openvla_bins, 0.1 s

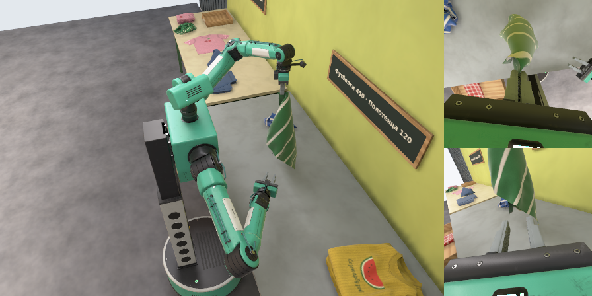R 246 142 1615, 36 -57 73, 93 20 -30, 29. L 303 -283 1603, 7 73 68, -11 68 -73, 2. Base. Camera 2297, -6 -73 -68

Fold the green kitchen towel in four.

128 128 128 128 128 128 67 128 128 128 128 128 128 0 128 128 128
